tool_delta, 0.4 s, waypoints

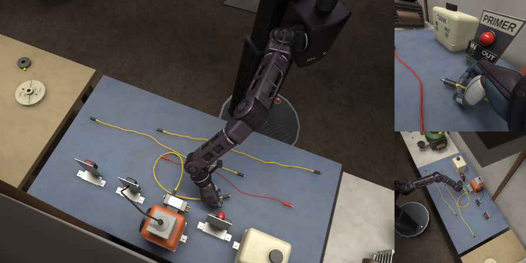R 114 1183 266, 46 89 5, 10 0 -99, 0, tips 15 30 90, 16 45 92, 5 37 56, -8 34 50, -18 33 45. Base. Camera 1197, 2 91 42, 100 -2 0

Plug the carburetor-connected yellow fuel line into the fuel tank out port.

R542502440495500510501t501505498i501494497m500501499r499502498l500501499
